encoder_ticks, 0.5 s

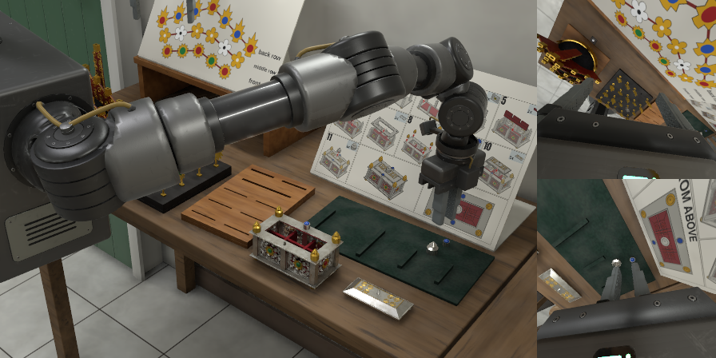R joints 103 19 -135 47 -66 37 -146, 677 -363 76, -1 1 -100, 100 -6 -1, 20. L joints 143 27 -143 96 -62 43 -172, 535 318 288, 0 0 -100, 64 -77 0, 110. Torso joints 622. Base. Camera -223 -975 788, 54 66 -52, 78 -63 1
3215,2266,506,2580,1299,2468,391,20,3675,2350,420,3137,1339,2539,85,110,622,0,0,2048

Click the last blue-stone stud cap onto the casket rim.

3163,2241,482,2502,1329,2491,403,20,3675,2350,420,3136,1339,2540,85,110,622,0,0,2048
